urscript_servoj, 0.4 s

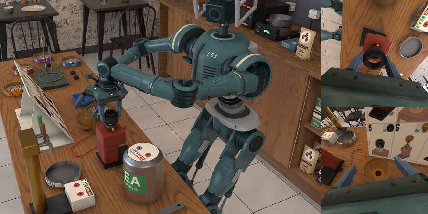R joints 45 65 -60 105 -128 30 22, 565 -270 103, 74 35 -58, 42 -91 -2, 110. L joints 91 5 -81 62 -93 98 150, 540 -4 206, 0 -1 -100, 100 6 0, 60. Torso joints 387. Base. Camera 961 1170 934, -42 -77 -49, -88 47 1
servoj([0.7841, 1.1347, -1.0450, 1.8294, -2.2259, 0.5243, 0.3925]) # right
rq_move(0) # right
servoj([1.5939, 0.0822, -1.4198, 1.0752, -1.6187, 1.7125, 2.6229]) # left
rq_move(116) # left
set_torso([0.387])
set_base([0.000, 0.000, 0.0000])

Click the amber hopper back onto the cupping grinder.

servoj([0.7838, 1.1343, -1.0438, 1.8319, -2.2288, 0.5279, 0.3961]) # right
servoj([1.5616, 0.0856, -1.4398, 1.0844, -1.6425, 1.6759, 2.6266]) # left
rq_move(141) # left
